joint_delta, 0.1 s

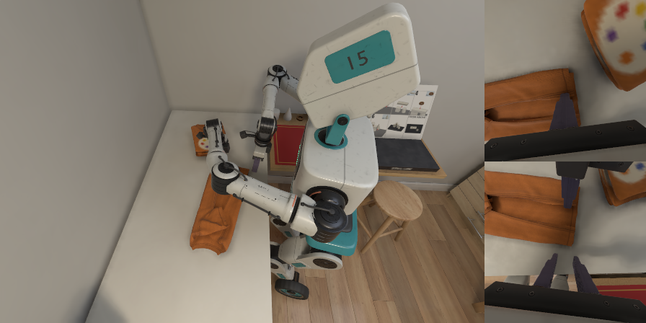R joints 98 35 -100 134 -95 82 95, 316 -103 847, 10 1 -99, 8 -100 0, 39. L joints 91 -7 -101 58 104 -84 -112, 465 -77 812, -14 -1 -99, 8 -100 0, 0. Torso joints 289. Base. Camera 197 559 1675, 17 -62 -77, -96 -29 1

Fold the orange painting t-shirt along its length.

L505490501492497497503526 B500500500
